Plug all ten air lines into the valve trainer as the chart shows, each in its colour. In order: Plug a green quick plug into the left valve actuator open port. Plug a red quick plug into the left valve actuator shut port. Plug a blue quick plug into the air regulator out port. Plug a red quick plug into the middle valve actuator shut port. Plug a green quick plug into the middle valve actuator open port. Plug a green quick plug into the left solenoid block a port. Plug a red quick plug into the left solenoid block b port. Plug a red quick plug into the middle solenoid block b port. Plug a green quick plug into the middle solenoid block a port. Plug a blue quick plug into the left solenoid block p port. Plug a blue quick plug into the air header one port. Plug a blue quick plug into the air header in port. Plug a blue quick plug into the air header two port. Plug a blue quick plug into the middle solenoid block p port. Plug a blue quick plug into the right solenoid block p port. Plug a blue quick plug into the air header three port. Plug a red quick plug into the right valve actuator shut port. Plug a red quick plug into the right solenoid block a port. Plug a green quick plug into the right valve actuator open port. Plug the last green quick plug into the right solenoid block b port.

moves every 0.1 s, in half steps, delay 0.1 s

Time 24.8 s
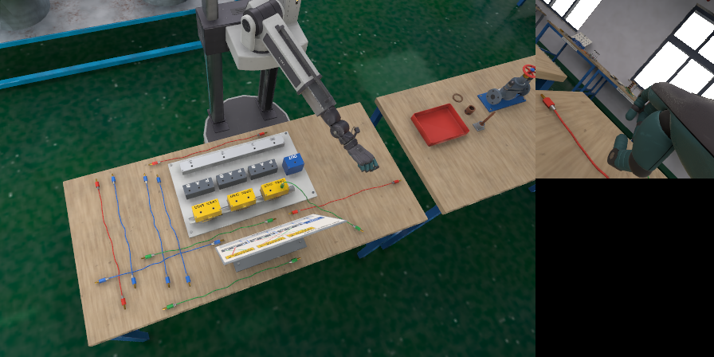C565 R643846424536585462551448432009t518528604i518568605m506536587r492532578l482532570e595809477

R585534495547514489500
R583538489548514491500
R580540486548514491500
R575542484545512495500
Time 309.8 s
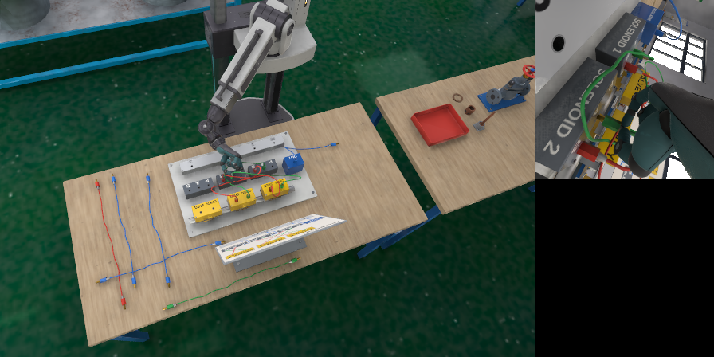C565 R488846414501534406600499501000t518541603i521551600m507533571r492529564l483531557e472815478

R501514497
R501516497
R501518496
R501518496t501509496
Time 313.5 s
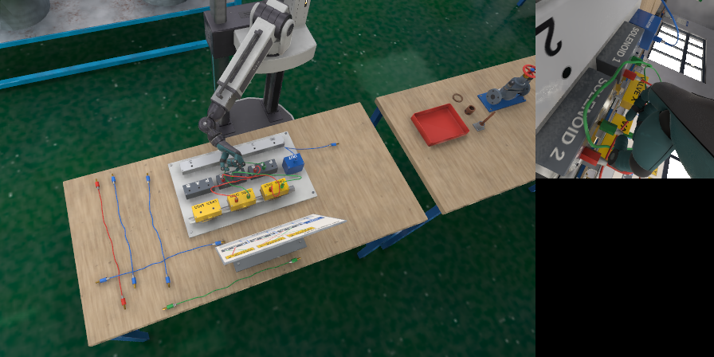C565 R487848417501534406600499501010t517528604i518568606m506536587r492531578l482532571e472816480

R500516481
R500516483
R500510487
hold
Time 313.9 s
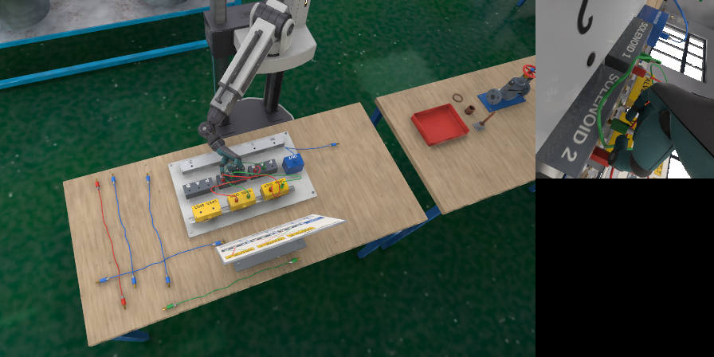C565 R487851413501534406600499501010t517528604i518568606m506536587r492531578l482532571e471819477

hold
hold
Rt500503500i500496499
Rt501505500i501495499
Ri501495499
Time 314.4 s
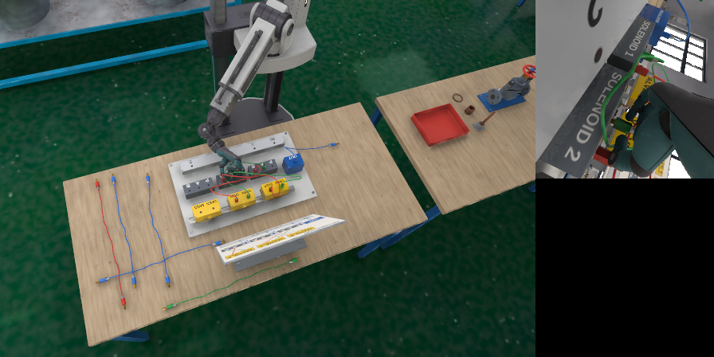C565 R487851413501534406600499501007t517529604i518566605m506536587r492531578l482532571e471819477

Rt500503500i500495499
Ri500495499
Rt500502500i500499500
Rt500502500i500501500
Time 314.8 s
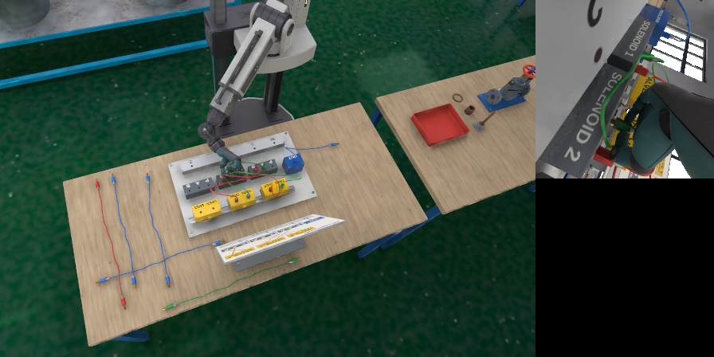C565 R487851413501534406600499501000t517533604i518561604m506536587r492531578l482532571e471819477

Rt500503500
Rt500504500
Rt501502498i501496498
Rt501509494i502488493m500499496r500499496l501500497
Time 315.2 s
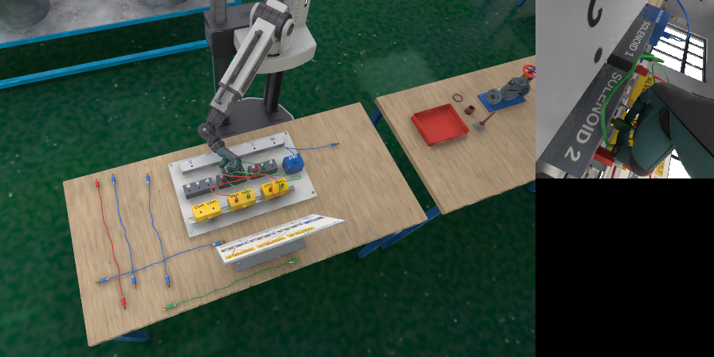C565 R487851413501534406600499501000t517536605i518562605m506536587r492531578l482532571e471819477

Rt502515490i504482489m500498496l502499496
Rt502517490i504483489m500498496r500499496
Rt502518489m500498496r500499496l502500496
Rm500498496r500499496l501499496
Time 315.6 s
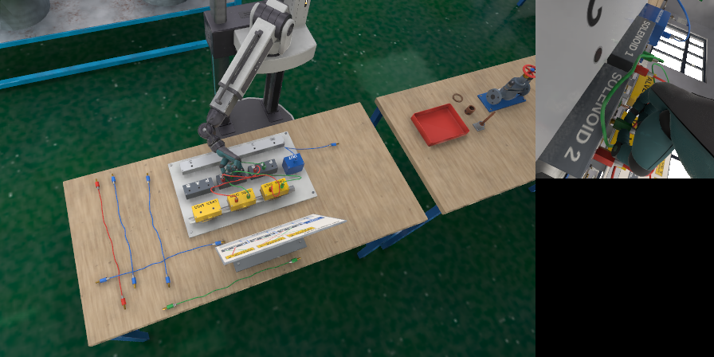C565 R487851413501534406600499501000t518536604i519559603m506534583r492530574l483531567e471819477

Rt503518488m500499496r500499496l501499496
Ri504484489m500499496r500499496l501499496
R500498500m500499496r500499496l501500496
R500490500m500499496r500499496
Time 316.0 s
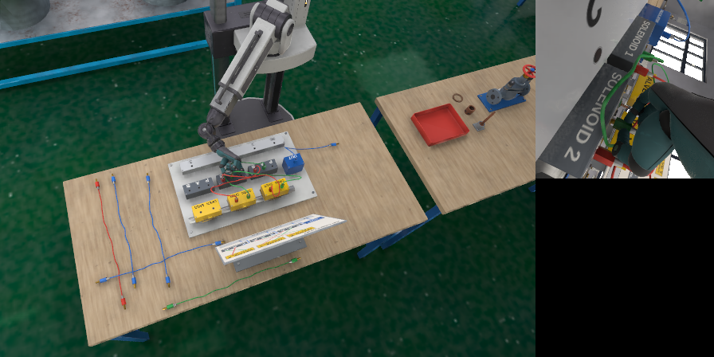C565 R487851413501534406600499501000t518536604i519559603m507533578r492529570l483530561e471819477

R501482497t502518487m500499496r500499496l501500498
R502478499
R502480499i503484490m500500497r500500497l500501499
R500482500
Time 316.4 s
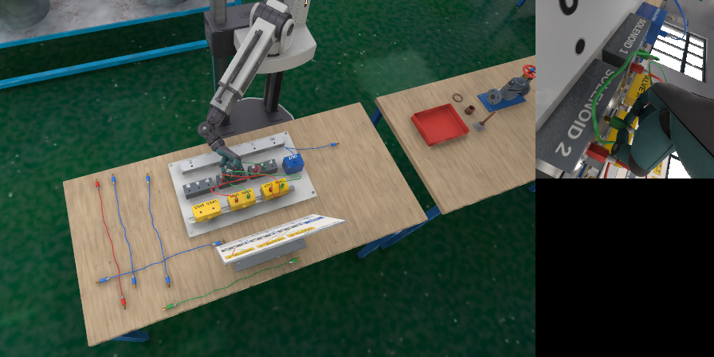C565 R487847413501534406600499501000t518538604i519557602m507532573r492528566l483530558e471816477

R502480499t502519486m500501498l500501499
R500478500m500501498r499501498
R502486499t502515489i502490495r499501497
R501494497t501511492i500494498m500500498l501500499
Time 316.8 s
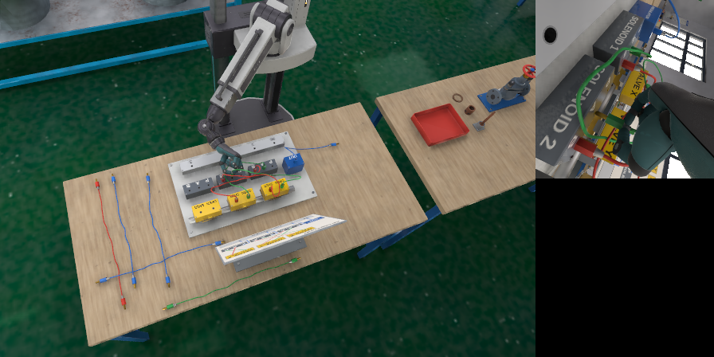C565 R487843413501534406600499501000t517538605i520556602m507533570r492529564l483531557e471812477

Rt502509493i501496499r500500498
Rl501500500
hold
hold
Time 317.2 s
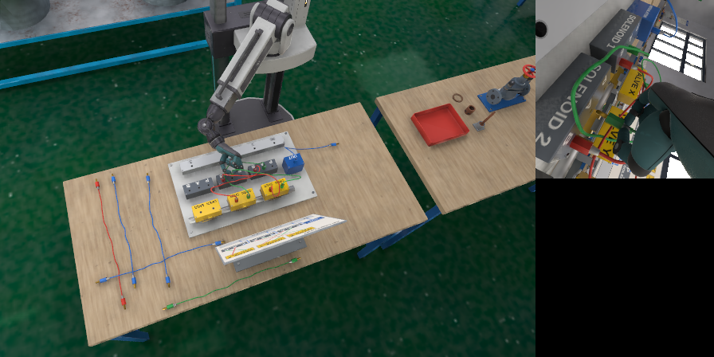C565 R487843413501534406600499501000t518538605i520557603m507532569r492529563l483531556e471812477

R500502494504500501500
R498504490507500502500
R499508492
R501510496
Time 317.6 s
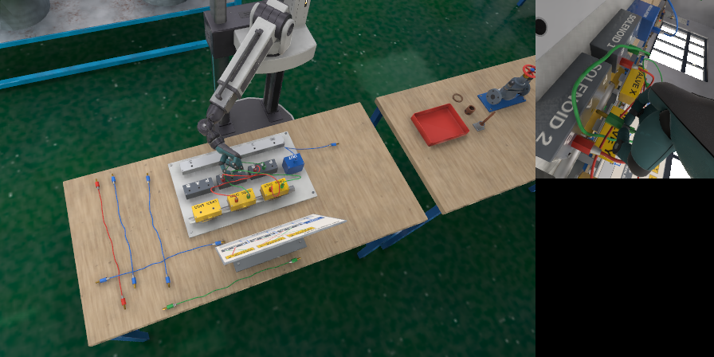C565 R487844412501537407600500501000t518538605i520557603m507532569r492529563l483531556e471812476

R501510497502500499500
R501510497
hold
hold
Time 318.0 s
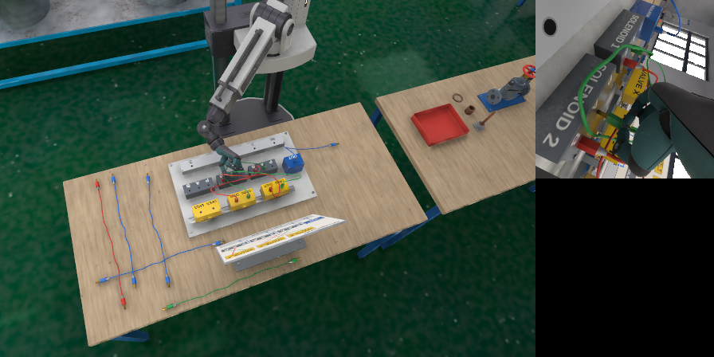C565 R487846412501538407600499501000t518538605i520557603m507532569r492529563l483531556e471813475

R502500499t501510492m500500501l500500501
hold
Rt501509492i500496499
R501502502t501508493i500497500l501500501
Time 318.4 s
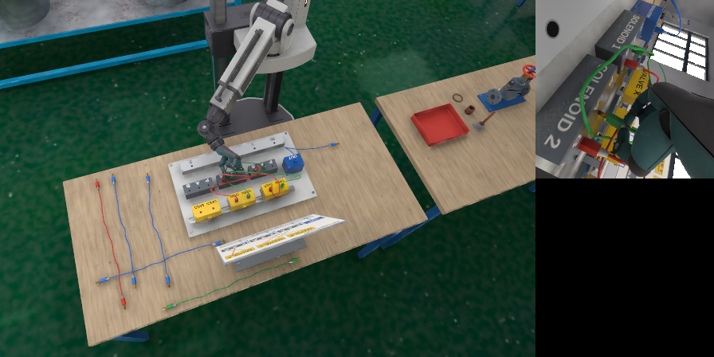C565 R487846412501538407600499501000t518538604i520557603m507532570r492529563l483531556e471813475

R501504504t501507494i500498500
R502506506
R502506506t501506495
R501506502t501505496
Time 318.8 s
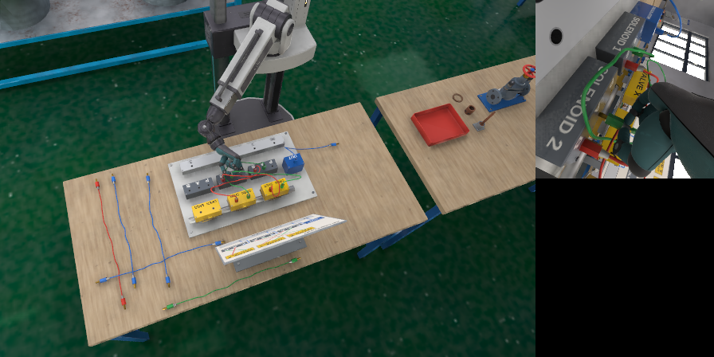C565 R487846413501538407600499501000t518538603i519559605m507532570r492529563l483531556e471814477

R500508500t501506496i501495497
hold
Rt502507496i501494497
Rt502508495i501493497
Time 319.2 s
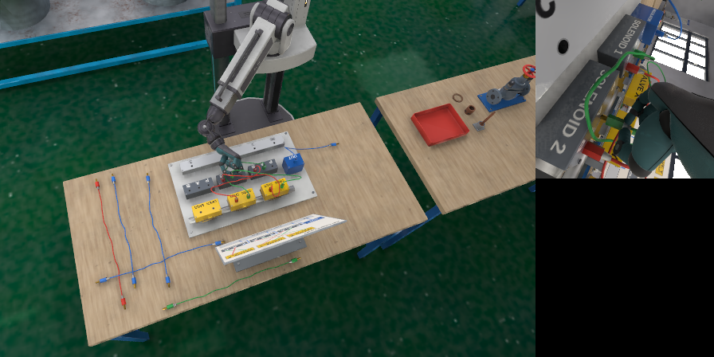C565 R487847414501538407600499501000t517538603i519558604m507532570r492529563l483531556e471814477

Rt502509494i501493496
Rt502510494
R501506497
R501512497
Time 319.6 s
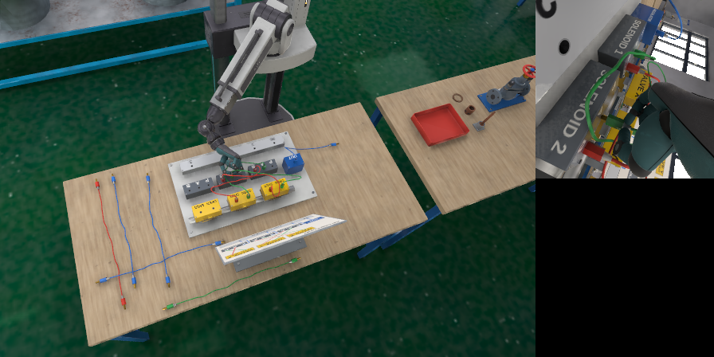C565 R487847414501538407600499501000t517538603i519558604m507532570r492529563l483531556e471815477

R501514497
R499514498
R499518498
R499520498t503508496i502491495
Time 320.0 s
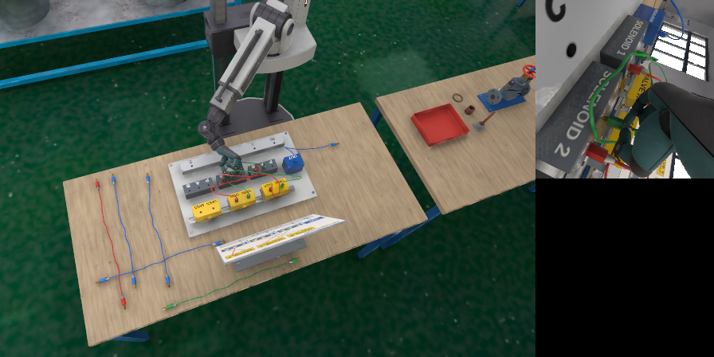C565 R487849414501538407600499501000t516538603i519559604m507532570r492529563l483531556e471816477

R499520496
hold
R499508496
R499498498
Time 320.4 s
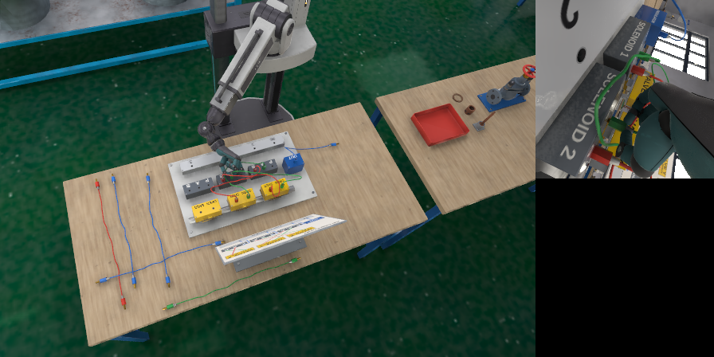C565 R487850414501538408600499501000t513537604i519559604m507532570r492529563l483531556e471817476

R499494498
R499494498
hold
R499498498
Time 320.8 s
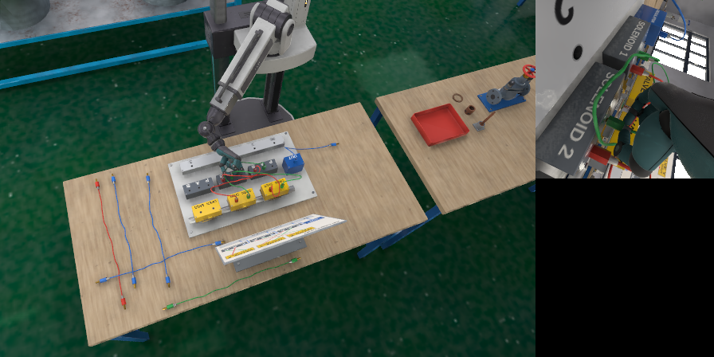C565 R487849414501538407600500501000t517537605i520558604m507532570r492529563l483531556e471816477

Rt501510493i501492495
hold
Rt500507495i501494496
R500502500t500505496i501495497
R500506500t500503497i501497498
